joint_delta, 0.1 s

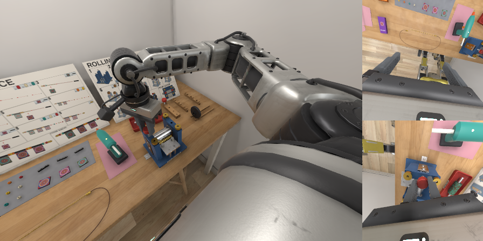R joints 91 42 -88 117 -88 92 -40, 376 -132 154, 0 0 -100, 91 43 0, 26. L joints 137 51 -103 112 -55 102 -119, 342 207 351, 0 0 -100, 0 -100 0, 110. Torso joints 394. Base. Head -40 46. Camera 102 -52 468, 53 -45 -72, -64 -77 0

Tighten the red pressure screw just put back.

R504501497498502499767474 L501499501498501501500500 T499 B500500500
